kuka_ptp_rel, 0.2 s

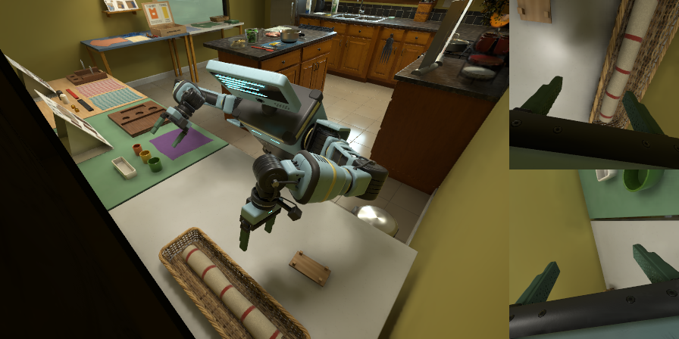R joints 150 62 -86 133 62 -83 -18, 540 -253 202, 83 0 -56, -56 0 -83, 110. L joints 151 50 -93 83 97 -97 -57, 609 345 175, 22 0 -98, 98 0 22, 90. Torso joints 244. Base. Camera 881 608 737, -55 -53 -65, -69 72 -1

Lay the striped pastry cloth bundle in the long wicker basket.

L: PTP_REL {A1 0.47, A2 0.96, A3 0.50, A4 1.62, A5 0.27, A6 -0.78, A7 0.76}
